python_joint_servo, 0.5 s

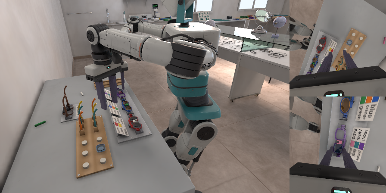R joints 104 29 -113 102 -80 72 -37, 439 -110 43, -1 0 -100, 96 29 -1, 40. L joints 118 61 -105 104 -74 96 2, 434 319 186, 0 0 -100, 63 77 0, 46. Torso joints 367. Base. Camera 318 915 534, -4 -88 -48, -100 6 -3
right.servo_j([1.815, 0.499, -1.971, 1.788, -1.403, 1.254, -0.643])
right.gripper.move(0.040)
left.servo_j([2.066, 1.068, -1.838, 1.812, -1.300, 1.679, 0.040])
left.gripper.move(0.046)
torso.move(0.367)
base.move(0.000, 0.000, 0.000)

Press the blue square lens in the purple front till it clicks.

right.servo_j([1.806, 0.497, -1.975, 1.786, -1.412, 1.247, -0.642])
right.gripper.move(0.022)
